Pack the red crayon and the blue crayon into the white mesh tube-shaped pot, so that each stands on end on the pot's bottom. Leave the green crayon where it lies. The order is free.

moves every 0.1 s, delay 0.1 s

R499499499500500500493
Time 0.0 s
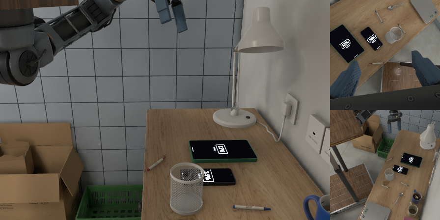C523 R507531467523585453456466417094e438529544

R502505495501499499500
R507515488503497499486
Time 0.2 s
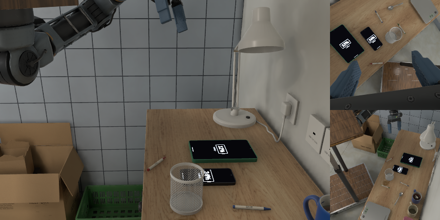C523 R508531467523585453456466417094e438529544

R513527480504495498500
R517535474505494497483
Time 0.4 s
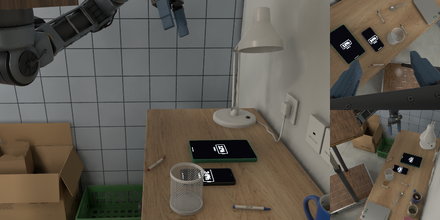C523 R510536464525586456458468415084e439529544

R520540471506493497500
R520542470506493497493
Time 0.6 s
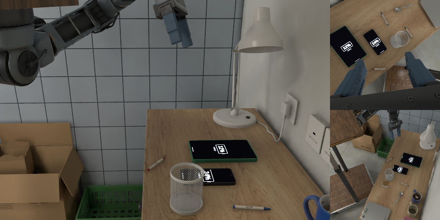C523 R514544458528587460461473412072e442529542

R520541470506493497500e525503488
R520541470505493497493
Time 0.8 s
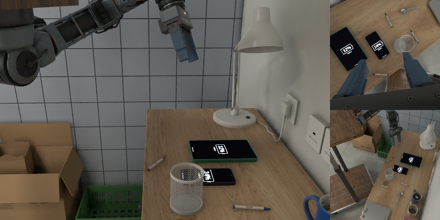C523 R518553452532588465465477409065e446528540

R520542469505493497500
R520541470506493497492
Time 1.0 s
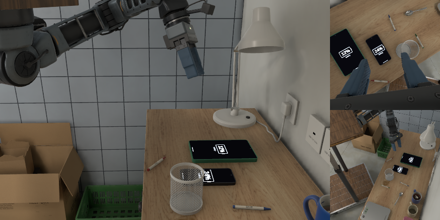C523 R522562446535589470469481407058e452529537

R520541470506494498500
R520540469505494498493
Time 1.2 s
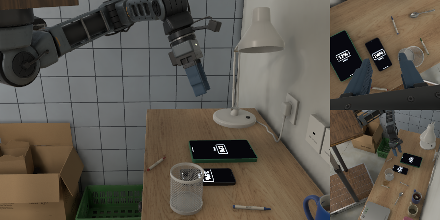C523 R526571440537590476473486405050e459529532

R520540469505494498500
R520539469505494498493
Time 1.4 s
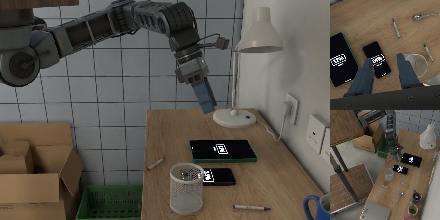C523 R530580434539590481477489403043e466530526

R521539467504494499500
R521538467504495499500
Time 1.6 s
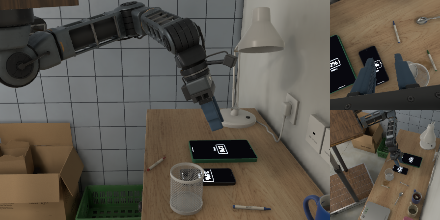C523 R535588427540590485481493402036e473531519

R521538466504496499500
R521537466504496499500
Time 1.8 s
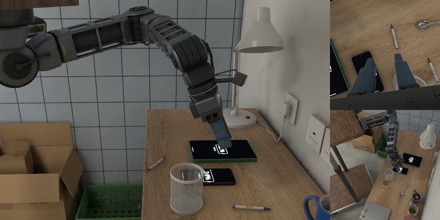C523 R539596421541591489484496401036e481535511

R520539468503496499500
R518540472502497499500
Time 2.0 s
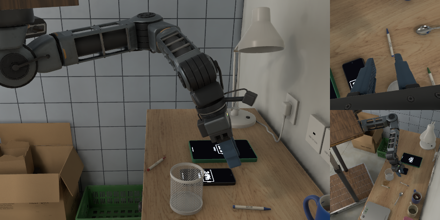C523 R544605413541591493487498401036e487538502

R512537480
R506529489501499500500
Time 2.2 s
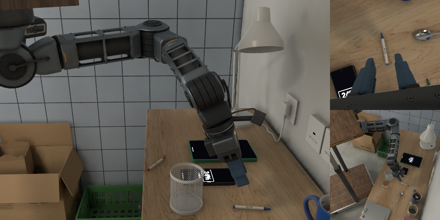C523 R547614408542591495488500401036e491544495

R502517496
R500507498
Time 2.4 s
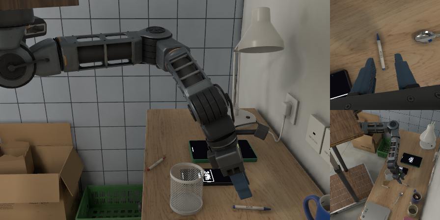C523 R548619407541591496489500401036e493548492

hold
hold
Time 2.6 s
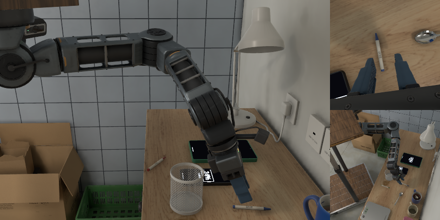C523 R548620406542591496489500401036e493549491

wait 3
R498497500
R498496501
hold
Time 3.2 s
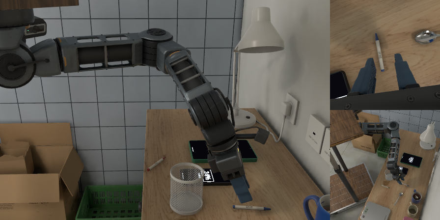C523 R548620406542591496489500401036e493549491

hold
hold
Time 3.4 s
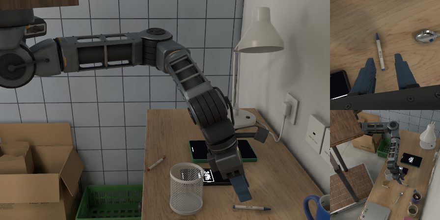C523 R548620407542591496489500401036e493549491

R499506504500499500485
R499515508500499501500
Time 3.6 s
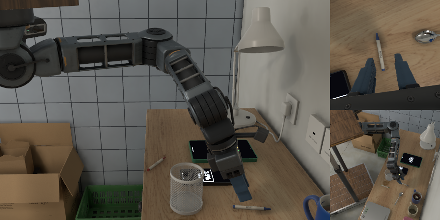C523 R548620407542591496489500401036e493549491

R499523508
R499524504
